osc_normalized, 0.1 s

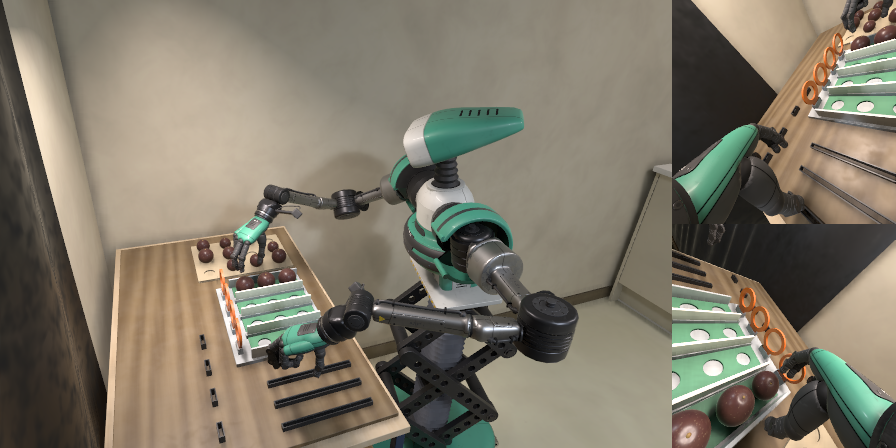R 583 -67 957, 12 11 -99, 67 72 16, 65, tips 15 7 124, 24 86 125, 7 87 125, -10 40 66, -21 39 60. L 465 379 978, 9 -3 -99, -94 34 -10, 71, tips 14 -4 125, 24 -90 126, 7 -89 125, -10 -40 66, -21 -39 59. Base. Camera 501 1096 1681, -13 -88 -45, -99 12 4

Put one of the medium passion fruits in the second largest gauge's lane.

[-0.074, -0.129, 0.000, -0.010, 0.016, -0.025, -0.35, 0.000, 0.000, 0.000, 0.000, 0.000, 0.000, 0.000, 0.000, 0.000, 0.000, 0.000, 0.000, 0.000, 0.000, 0.000, 0.000, 0.000, 0.000, 0.000, 0.000, 0.000, -0.48, 0.000, 0.000, 0.000, 0.000, 0.000, 0.000, 0.000, 0.000, 0.000, 0.000, 0.000, 0.000, 0.000, 0.000, 0.000, 0.000, 0.000, 0.000]
